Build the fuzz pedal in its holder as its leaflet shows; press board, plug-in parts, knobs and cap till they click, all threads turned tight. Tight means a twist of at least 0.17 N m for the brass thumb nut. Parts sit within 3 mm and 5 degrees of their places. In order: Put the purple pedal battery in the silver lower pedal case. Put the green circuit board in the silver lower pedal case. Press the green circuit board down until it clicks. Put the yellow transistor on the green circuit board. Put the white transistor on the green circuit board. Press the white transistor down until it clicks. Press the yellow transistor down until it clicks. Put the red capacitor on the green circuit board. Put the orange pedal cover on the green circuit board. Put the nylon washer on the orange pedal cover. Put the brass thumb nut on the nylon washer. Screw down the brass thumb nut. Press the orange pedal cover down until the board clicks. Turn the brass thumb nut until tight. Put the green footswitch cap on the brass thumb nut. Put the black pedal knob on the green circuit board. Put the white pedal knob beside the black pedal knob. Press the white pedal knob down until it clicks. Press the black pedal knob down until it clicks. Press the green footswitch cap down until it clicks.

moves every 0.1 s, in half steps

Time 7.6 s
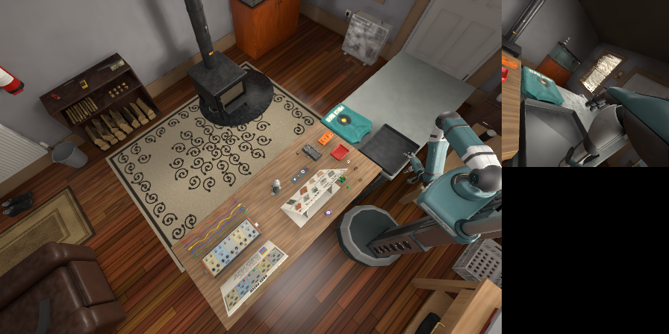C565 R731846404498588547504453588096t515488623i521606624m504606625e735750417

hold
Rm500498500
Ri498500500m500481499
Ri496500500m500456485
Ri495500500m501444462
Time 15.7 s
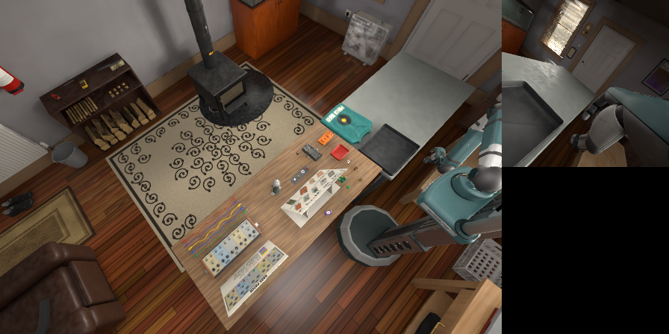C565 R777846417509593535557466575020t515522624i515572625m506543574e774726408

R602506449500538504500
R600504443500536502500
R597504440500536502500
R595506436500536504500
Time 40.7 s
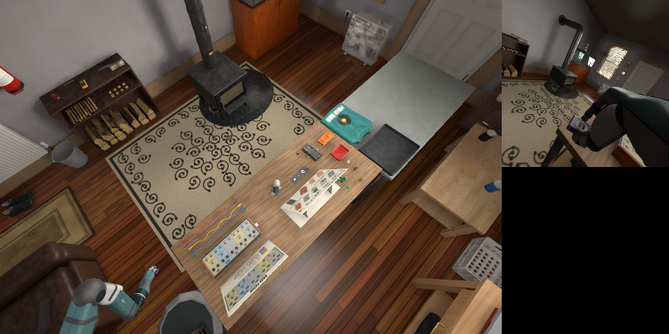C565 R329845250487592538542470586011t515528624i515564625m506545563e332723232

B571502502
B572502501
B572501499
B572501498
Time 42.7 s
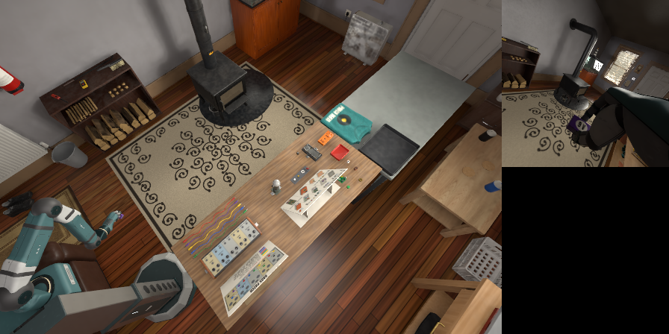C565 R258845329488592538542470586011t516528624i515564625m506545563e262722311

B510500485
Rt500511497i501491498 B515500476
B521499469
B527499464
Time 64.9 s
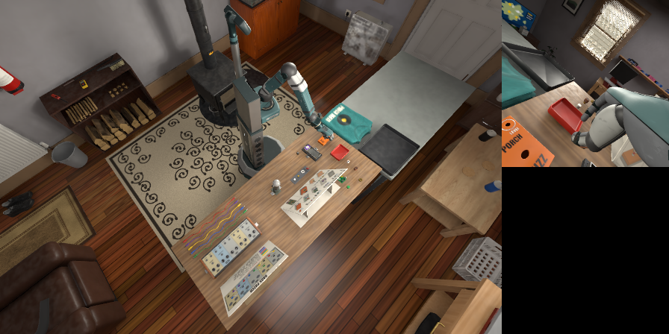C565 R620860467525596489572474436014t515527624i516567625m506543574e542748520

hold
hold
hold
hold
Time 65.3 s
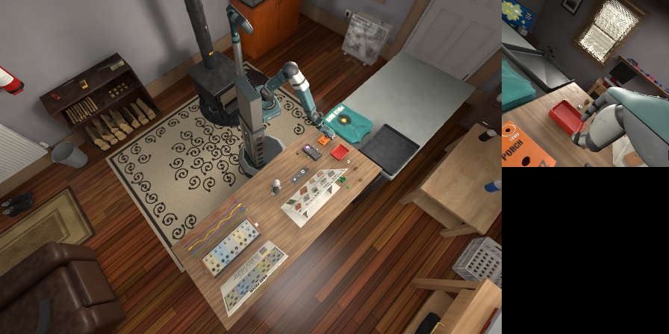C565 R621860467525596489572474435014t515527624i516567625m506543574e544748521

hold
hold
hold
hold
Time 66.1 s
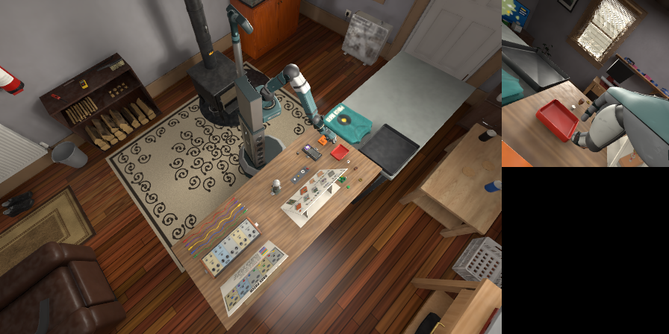C565 R623859457524596486569472434014t515527624i516567625m506543574e545750517

R506506403492510499500
R505512399492508499500
R507516399494508501500
R508516401496508504500
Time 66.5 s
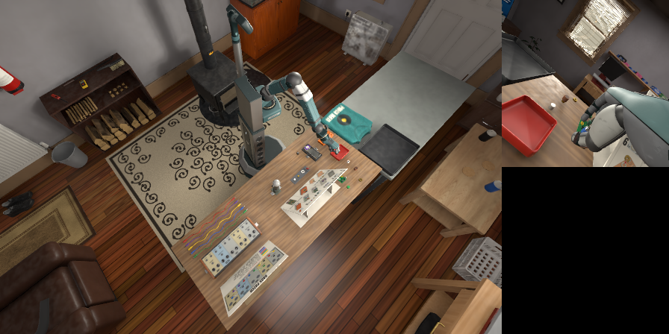C565 R625861436523595480565470430014t515527624i516567625m506543574e549757507

R508518401503506510500
R508522401509506515500
R508524409516506519500
R509524421520504522500
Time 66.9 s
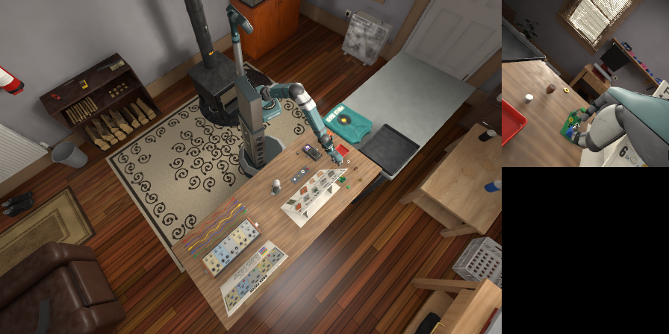C565 R627866416512598486564482426014t515527624i516567625m506543574e553768496

R508522433520502522500
R505520445518502519500
R501512468511502509500
hold
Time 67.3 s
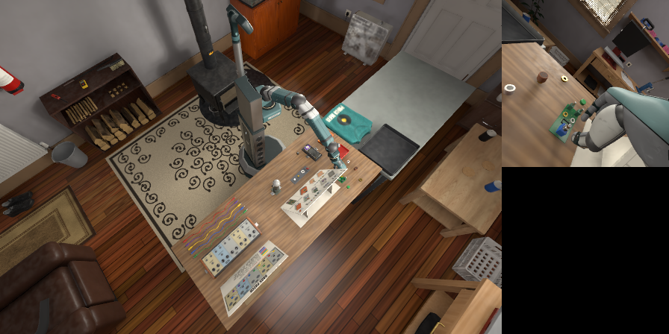C565 R628870405498600499564500424014t515527624i516567625m506543574e557782488

hold
hold
R506510501500498500500
R510516505500496500500
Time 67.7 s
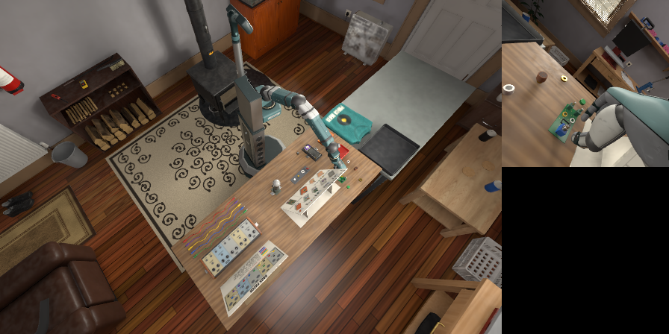C565 R628870405499600499565500424014t515527624i516567625m506543574e557782488

R513520507498496500500
R511520507498496500500
R506524503
R502528502
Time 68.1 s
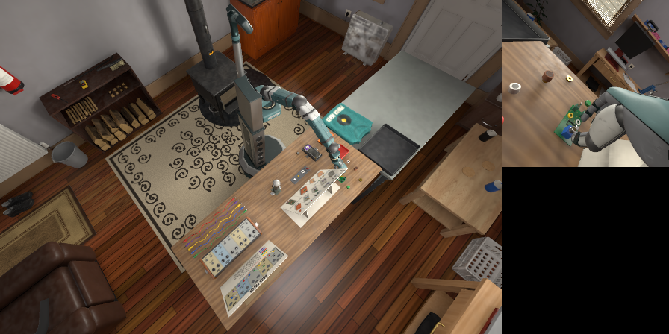C565 R631874406498600498567500425014t515527624i516567625m506543574e559785488

R500532500
R500532500
R500530500
R498528500
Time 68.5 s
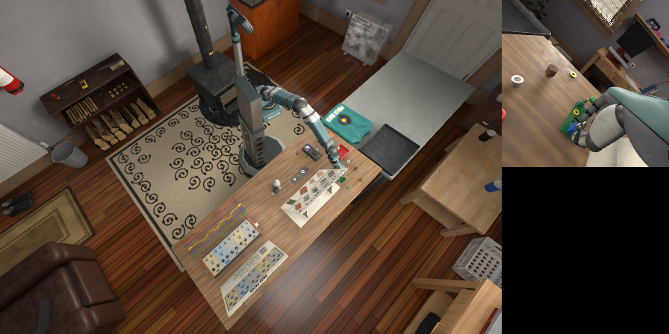C565 R631880406498600498567500425014t515527624i516567625m506543574e560788486

R498520500
R500508500
hold
hold
Rt500505500i500497500
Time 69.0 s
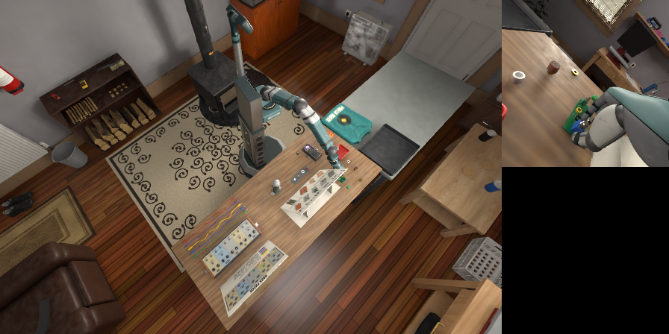C565 R631882406498600498567500425014t515527624i516567625m506543574e560789486

R500502502502500500500
Rt500505500
Rt500504500i500497500
R500502500500500500500t500504500i500497500
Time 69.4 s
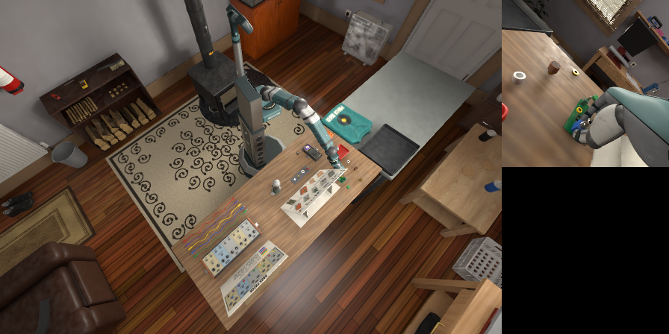C565 R631883406498600499566500425007t516532624i516565625m506543574e560789486

Ri500497500
Rt499500500i499500500
Rt500506498i500494498m500500499
R500500500t501514495i502487495m501500497
R500494500t502519493i503482494
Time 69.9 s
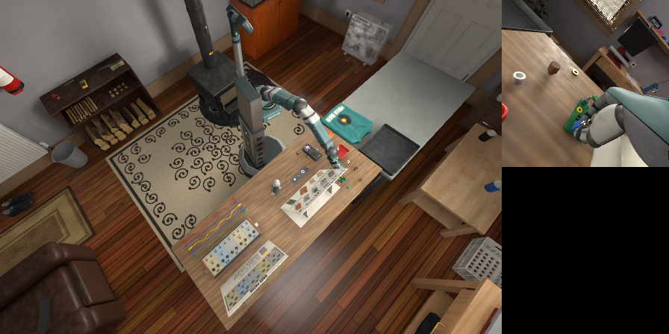C565 R631882406498600499566500425003t515534624i516562625m506543572e560789486

R496486502498500498500m500500497
R482474522491500493500m500500497
R466466543483500485500m500500497
R451460560476500480500m500500497
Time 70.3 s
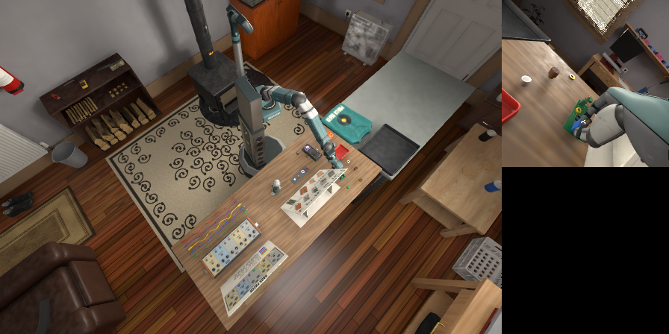C565 R626876412506599489566488426003t515535624i516562625m507543569e557778490

R442460571474500480500
R436466578481500484500m500500497
R435474582487500489500
R435482584
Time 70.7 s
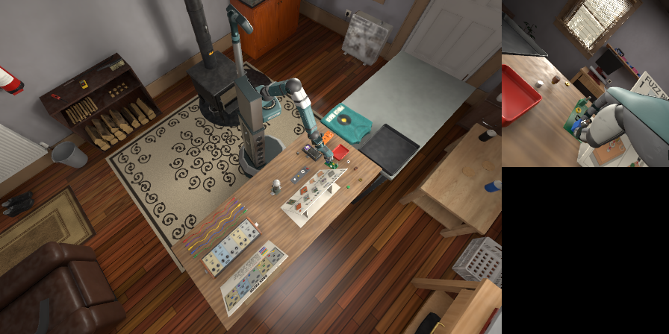C565 R612868429517595476563470429003t515535624i516563625m507543566e548760501

R435490584t502516494m500501498
R435498582509500507500
R437506580517500515500
R442516573524500520500i503482493m500501498
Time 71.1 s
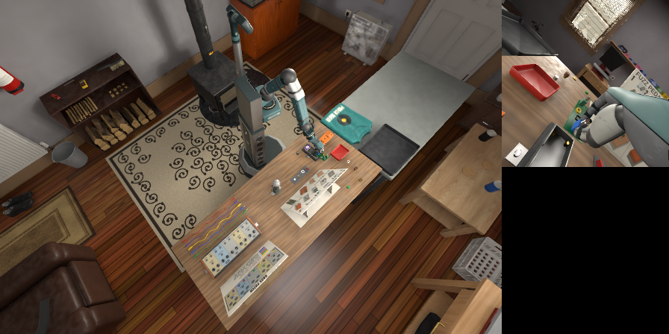C565 R598868446511598483565479427003t516535623i516563625m507544564e540750510

R449522565526500522500
R458524552524500520500
R469520537519500514500
R484512519511500509500
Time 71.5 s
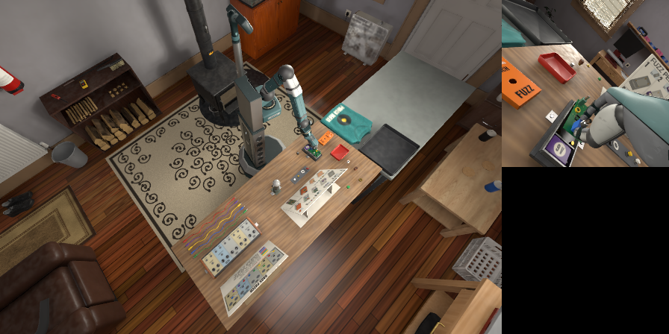C565 R589872457500600497566498425004t515535624i517562625m507545562e537747514

hold
hold
hold
R500508500500502498500
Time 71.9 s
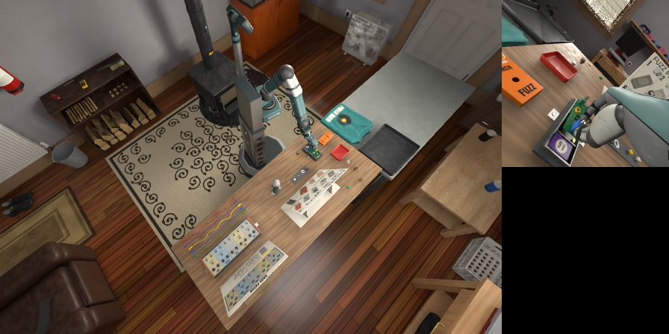C565 R589872457499600498566499425004t515535624i517562625m507545562e536747515

R498514500499506494500
R498516498497508492500
R498514500497506492500
R500510500497504494500
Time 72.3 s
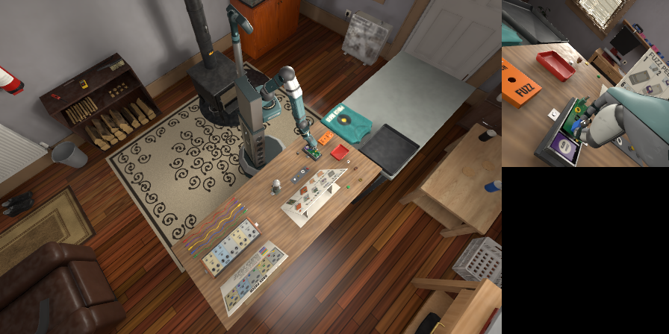C565 R589875457504600497563495422004t515535624i517562625m507545562e538748513

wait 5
R498502500
hold
Rt503516495
hold
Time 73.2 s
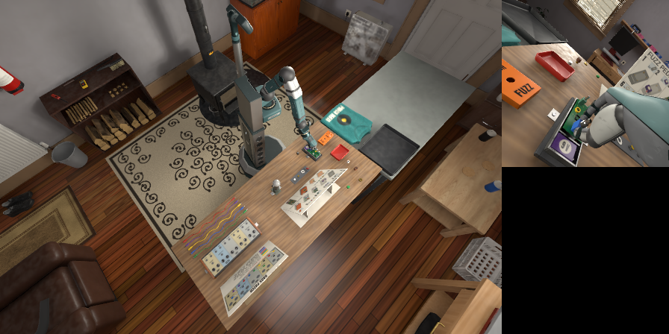C565 R589875457505600496562494422004t516535624i517562625m507545562e538748512

R500504500
hold
R502502500
R502502500
hold
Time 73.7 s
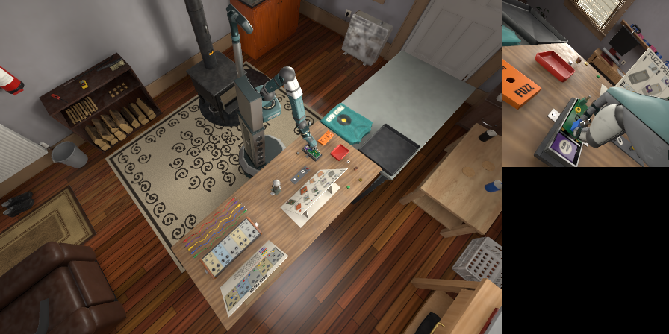C565 R589875457505600496562494422004t516535624i517562625m507545562e538749512

hold
R498502500
hold
R500504500
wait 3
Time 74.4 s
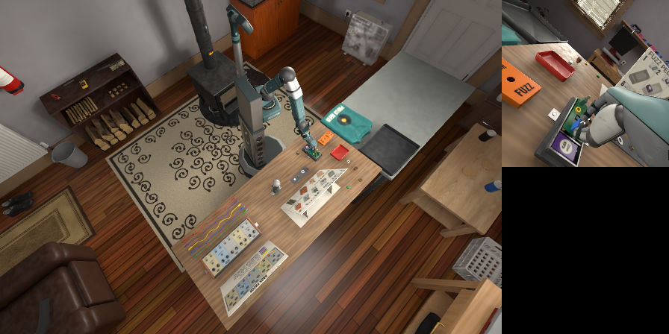C565 R589875457505600496562494422004t516535624i517562625m507545562e538749512

R500506500
R500512500
hold
hold
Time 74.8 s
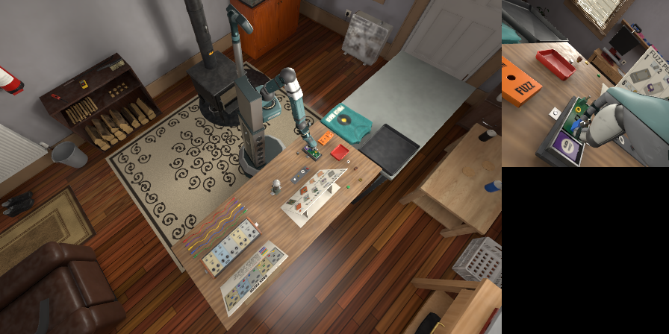C565 R589877457505600496562494422004t516535624i517562625m507545562e539750511

Rt503517494i501483494
hold
Rt503513496i501487496
Rt501504499i501496499
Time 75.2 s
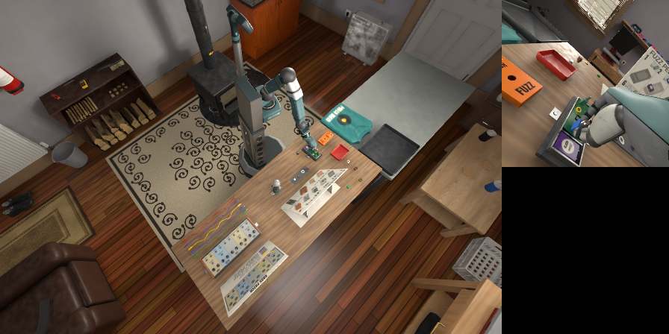C565 R589877457505600496562494422004t516535624i516562625m507545562e539749511

Rt500499500i501501500
Rt500497500i501503500
Ri501502500
hold
Rt500498500i500499500m500500501
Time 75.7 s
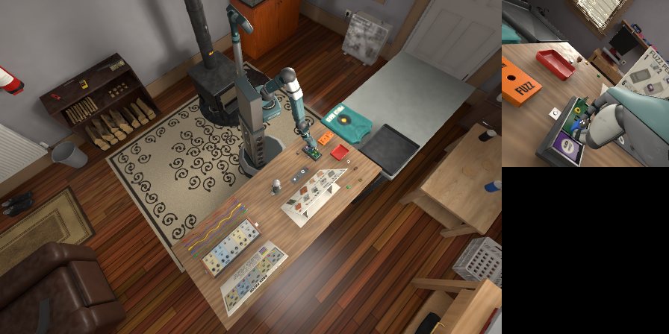C565 R589877457505600496562494422009t516531624i517565625m507545562e539749511

Rt500497500i499499500m500499505
Ri499500500m500499506
Rm500500506
R500500500m500499505
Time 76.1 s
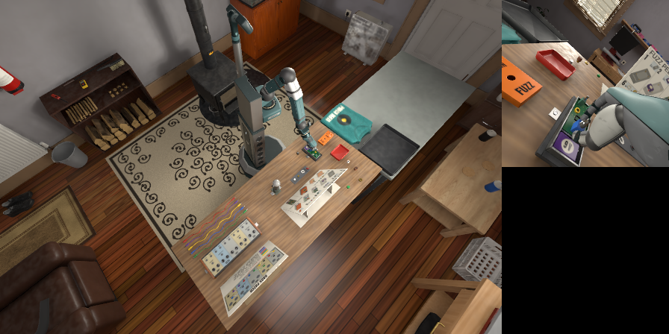C565 R589877457505600496562494422011t516529624i516565625m507544569e539749511

R500482500
R500462500t499499500i499501500m500499503
R498450502
R500454502m500500502
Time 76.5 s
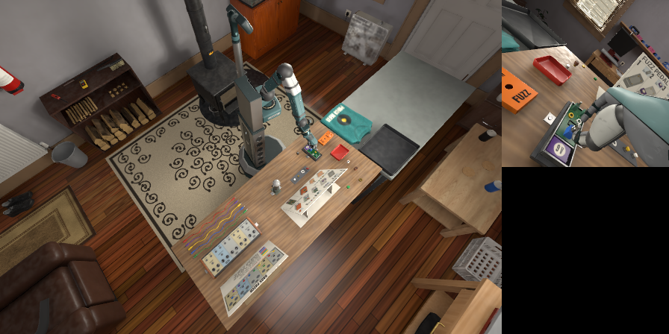C565 R589868457505600496562494422011t515528624i515566625m507543572e535746516

R500472500m500500502
hold
hold
hold
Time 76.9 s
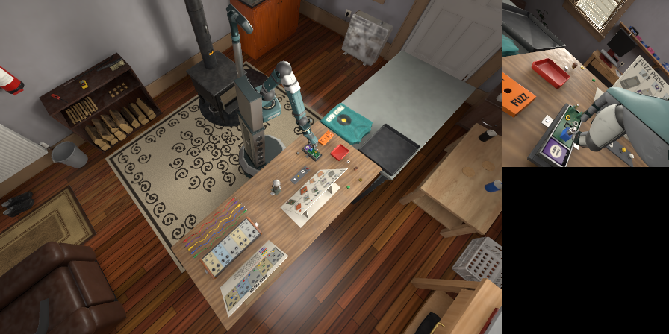C565 R589865457505600496562494422012t515528624i515566625m507543574e533744519

R504476496t500504500i500496500
R509446491
R511424489500498502500t500504500i500496500
R513422487t500504500i500496500
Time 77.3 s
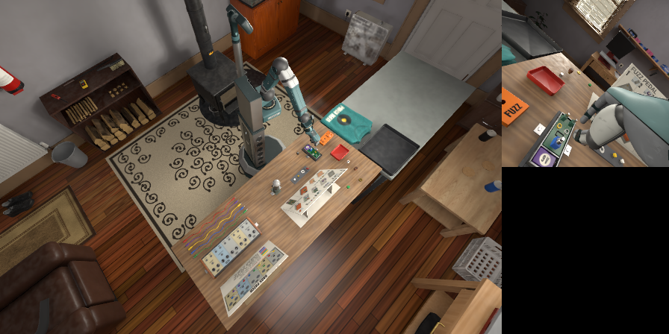C565 R590853455504600496563495423006t515532624i515562625m507543574e528741524

R517464483i500496500
R518518480500498500500t500503500i501495500
R517562483t500504500i501495500
R513584487i501495500
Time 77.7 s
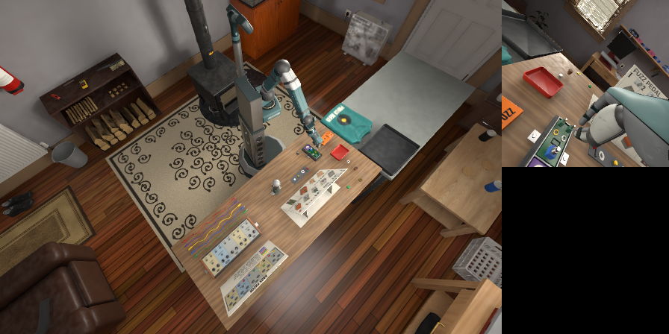C565 R594858451503600496564495423000t515536624i516557625m507543574e531743521

R507588491t500504500i500495500
R505580494498498500500t500504500i500495500
R505564494t500504500i500496500
R504550496500500500500t500504500
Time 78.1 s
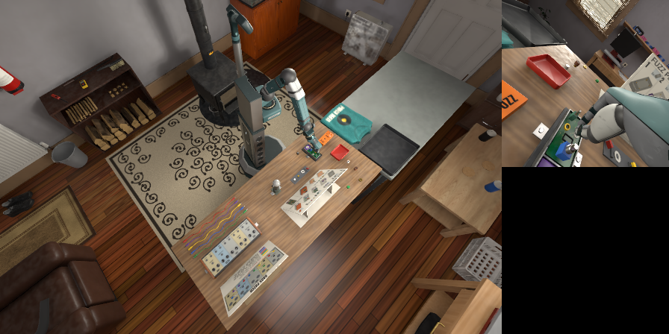C565 R595873450503600496564495424000t515540624i516553626m507543574e540750511

R502532498t500501500i501497499
R502516498t501509497i502489496m500500499
R500508500t500504498i501494498m500500497
hold
